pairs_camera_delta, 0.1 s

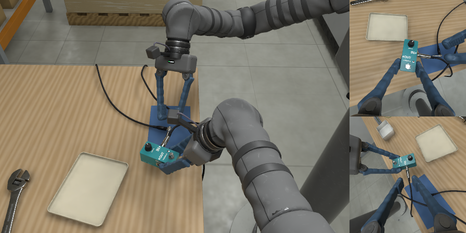R -14 -1 827, -12 98 16, -88 -18 44, 25. L -8 107 788, -51 38 77, 42 -67 61, 41. Camera 758, 0 -67 -74

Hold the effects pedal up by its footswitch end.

L: position x=+1 y=-1 z=-2 rotation rx=+0.2 ry=+0.5 rz=+0.5 grip=-12
